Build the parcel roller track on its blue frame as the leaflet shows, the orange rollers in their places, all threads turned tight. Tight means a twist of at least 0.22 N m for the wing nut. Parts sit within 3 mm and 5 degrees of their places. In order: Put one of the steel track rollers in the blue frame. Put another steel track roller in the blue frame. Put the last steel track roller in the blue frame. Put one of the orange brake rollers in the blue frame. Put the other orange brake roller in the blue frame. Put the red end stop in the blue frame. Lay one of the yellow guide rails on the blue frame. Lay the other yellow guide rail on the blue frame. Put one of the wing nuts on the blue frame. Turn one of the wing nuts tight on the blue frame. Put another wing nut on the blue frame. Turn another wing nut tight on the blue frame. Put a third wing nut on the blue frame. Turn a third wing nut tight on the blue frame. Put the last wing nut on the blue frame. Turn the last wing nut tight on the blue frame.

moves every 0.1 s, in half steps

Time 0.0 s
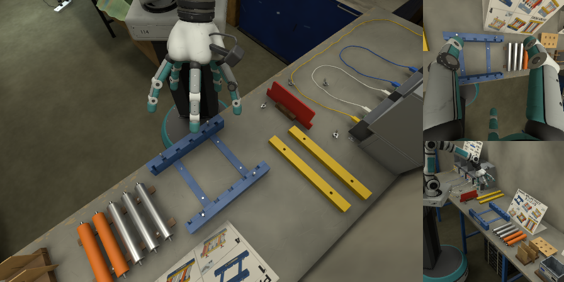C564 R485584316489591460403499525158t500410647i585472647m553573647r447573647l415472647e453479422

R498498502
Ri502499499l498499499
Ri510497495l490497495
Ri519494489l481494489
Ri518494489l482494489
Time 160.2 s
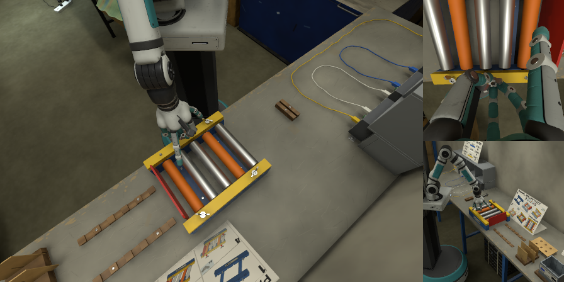C564 R463643325506599491405509529013t500485646i599468641m509511645r491512646l411471645e453498392

R407502455512514501500
R411508457508514501500
R430516467504510500500t500509495m496495497
R459524481502508500500
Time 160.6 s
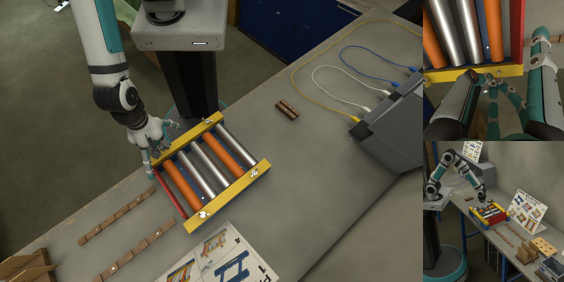C564 R445645316506600497408507539013t500485646i599468641m509511645r491512646l411471645e446503383

R482522493
R494510500
hold
hold
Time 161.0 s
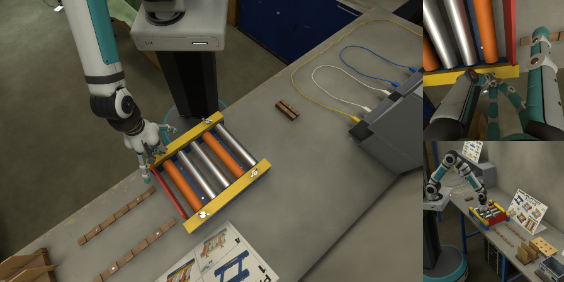C564 R443648315506600497409507540013t500485646i599468641m508512646r491511646l411471645e444505380

hold
R500514504
R502528506
R502528504
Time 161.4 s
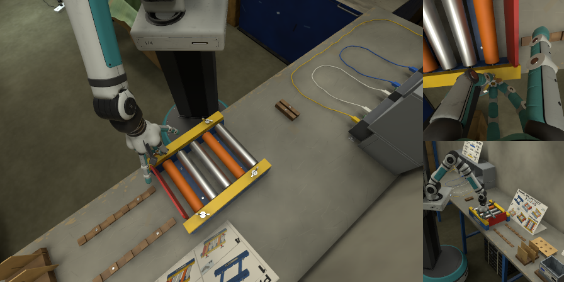C564 R443651316506600497409506540013t500485646i599468641m508512646r491511646l411471645e444507378

R502520504
R500512502
R498510504
R498506502
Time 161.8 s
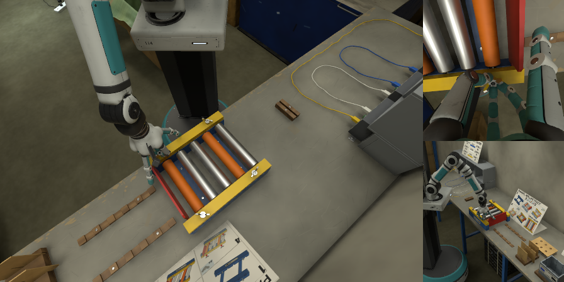C564 R443655316506600497409506540013t500485646i599468641m508512646r491511646l411471645e444508376

hold
hold
R500498502500516500500
R500498502500532500500
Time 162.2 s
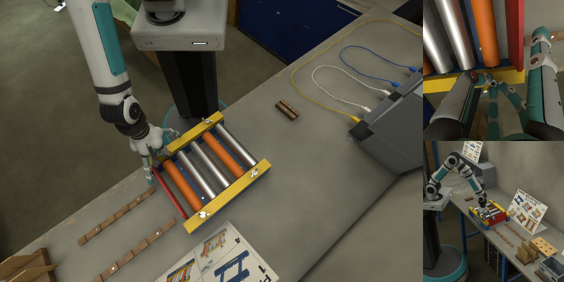C564 R443655316506600497411506545013t500485646i599468641m508512646r491512646l411471645e444509376

R500500502500536500500
R500500500500536500500
R500498500498536500500
R500498500498538500500
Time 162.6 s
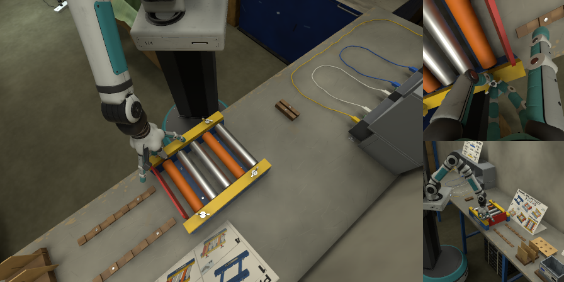C564 R443655316504600495426506567013t500486646i599468641m509511646r492512646l411471645e445508376

R500500500500538500500
R500500500500536500500
R500498498500536500500
R500498498500536500500
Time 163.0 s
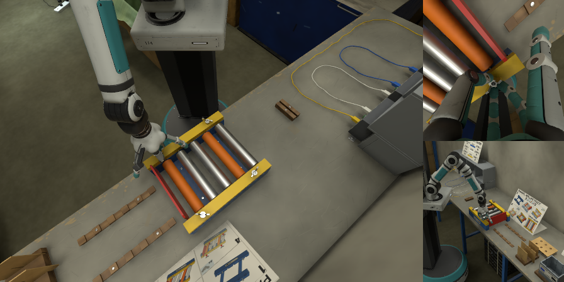C564 R443655316503600495448506585013t500486646i599468641m509511646r492513646l411471645e445508376

R500500498498536500500
R500500498498534500500t500506497m496497498r502493497
R498498500500522500500t500502499m499499499r501497499
R498498502t500499500m500500499r499500500
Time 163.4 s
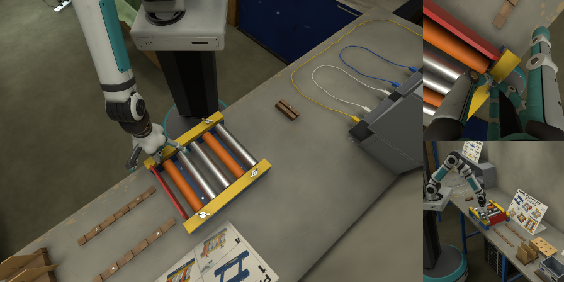C564 R443655316502600494469506595014t500486646i599468641m510511646r492513646l411471645e446508376

R496496504m500501500
R496494506502500500500t500499500m500501500r499500500
R495490508504500502500t500499500m501501500r499500500
R496488506506500502500t500497499m502502500r498502499
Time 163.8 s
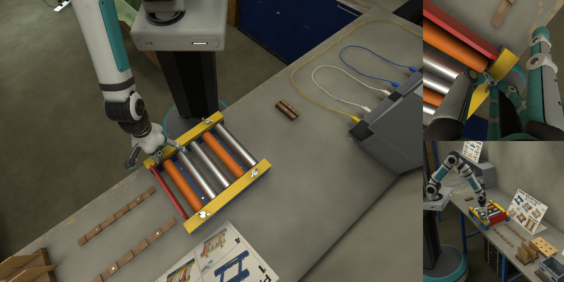C564 R443654316501600496469504595017t500483646i599468641m510512646r491514646l411471645e446508377

R496490506506500500500t500493499i505499497m504506500r496505500l492497496
R494492506506500500500t500488500i506498496m506509501r494508501l487496492
Rt500489501i511497491m506510501r493509501l484495490
Ri508497493l487496491
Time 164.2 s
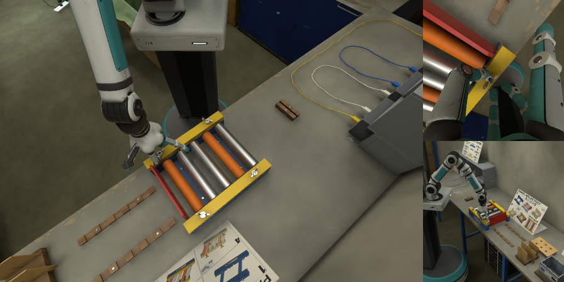C564 R442653317500600500469500595036t500472646i604466637m515520646r486521647l400468639e446507377

Ri506498494l489496492
Ri505498495l493497494
Rl495498496
hold
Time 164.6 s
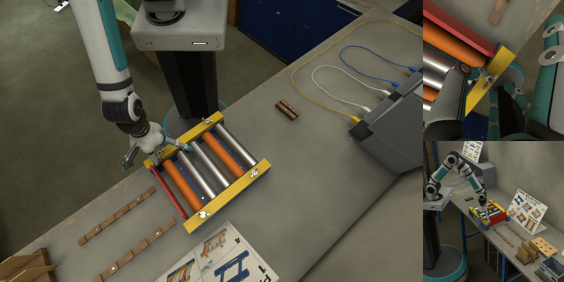C564 R442653317500600500469500595044t500470646i611464630m517524647r483524647l389464631e446507377

R488498505
R469498510l499500499
R462498521
R471498536
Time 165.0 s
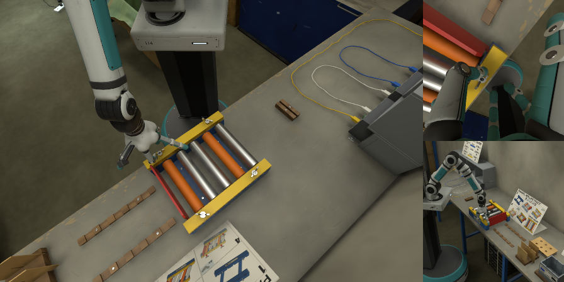C564 R437653319500600500469500595045t500469647i612463629m518524647r483524647l389464631e443507378

R493500544
R517500543t500503500i501500500
R534500529t500504499
R544500507
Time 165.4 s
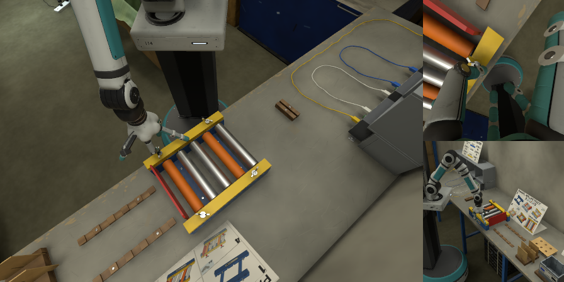C564 R439653327500600499469501595045t500468647i613463629m518524647r483524647l389464631e444504382

R539500483t500504499
R527500464t500501500
R503500456t500497501
R479500460t500494502
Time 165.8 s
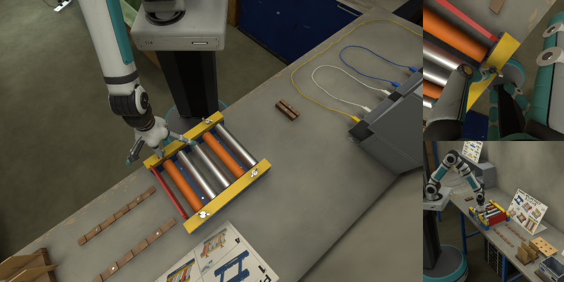C564 R445653321500600500469500595039t500477644i613463629m518524647r483524647l389464631e447506379

R462500475t500492503
R454498499t500492503
R460498523
R477498542t500499500
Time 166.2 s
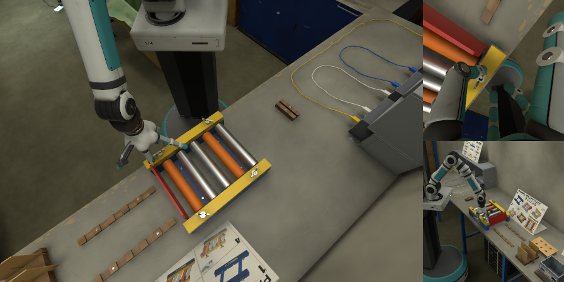C564 R437653320500600500469500595046t500466648i613463629m518524647r483524647l389464631e443507378

R503498544
R525500538t500504499
R539500519t500505498
R544500495t500504498
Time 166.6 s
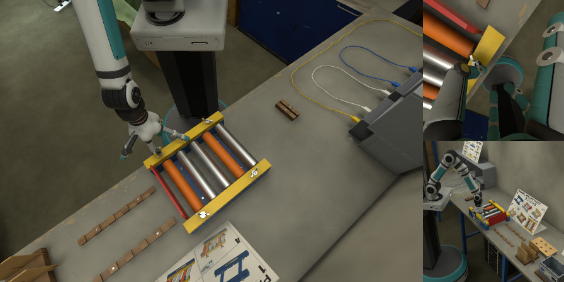C564 R440653327500600499470501595045t500468647i613463629m518524647r483524647l389464631e445504381

R538500477t500503499
R519500461
R495500458
R471498462t500494503
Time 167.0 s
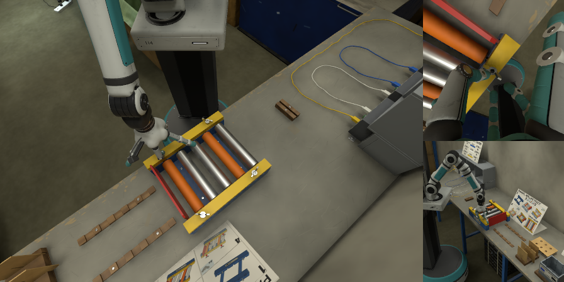C564 R444653321500600500469500595040t500476644i613463629m518524647r483524647l389464631e447507378

R457498483t500493503
R453498509t500495502
R468500532
R489498543
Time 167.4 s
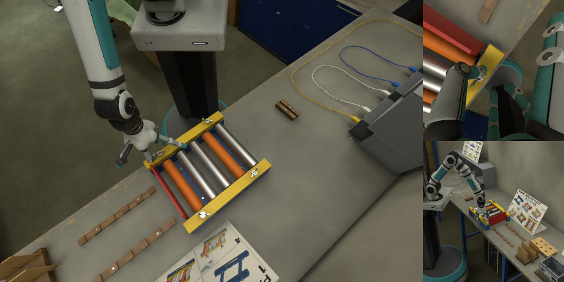C564 R436654321500600500469501595046t500466648i613463629m518524647r483524647l389464631e443507378

R511498543t500502499
R532500532t500504498
R541500511t500504498
R543500487t500504498
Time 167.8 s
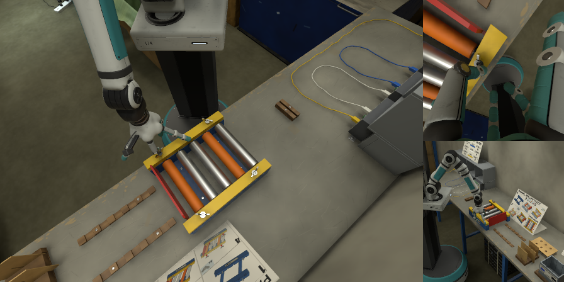C564 R441653327500600499470501595045t500469647i613463629m518524647r483524647l389464631e445505381

R532500470
R511500459
R487500459t500495502
R464500469t500493503
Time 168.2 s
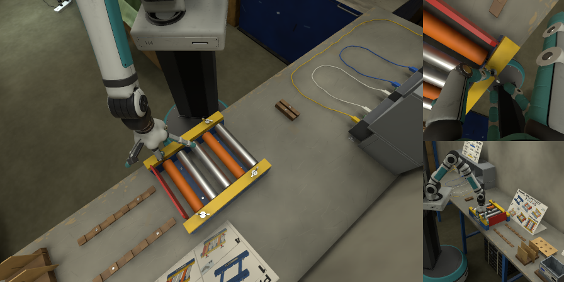C564 R444654320500600500469500595040t500475644i613463629m518524647r483524647l389464631e446507377

R454500493t500493503
R457498519t500496502
R473498538
R497498544t500501500
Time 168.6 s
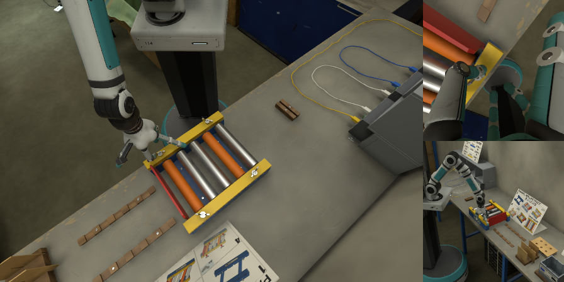C564 R436654322500600500469501595047t500466648i613463629m518524647r483524647l389464631e443506379

R519500539t500503499
R538500525t500504499
R544500503t500505499
R540500479t500504499
